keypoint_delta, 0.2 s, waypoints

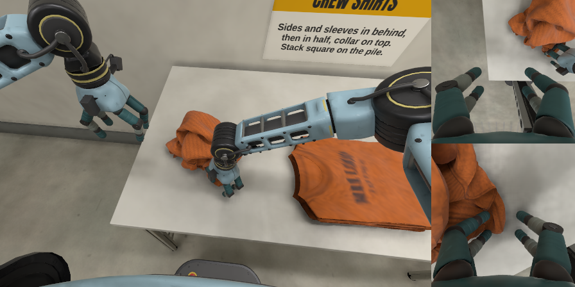R 25 578 259, 0 100 0, 63 0 -78, 42, tips 19 -29 130, 19 29 131, -19 29 131, -19 -29 131. L -208 344 286, 0 100 0, 100 0 -10, 70, tips 19 43 131, 19 -43 131, -19 -43 131, -19 43 131. Base. Head 6 54. Camera 1395, 0 81 58, 100 0 0

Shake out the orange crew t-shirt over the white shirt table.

R500500500498501503503500496t500500500i500500500m500500500r500500500 L500500500505501500496500501t500500500i500499500m500500500r500501500 B500499500
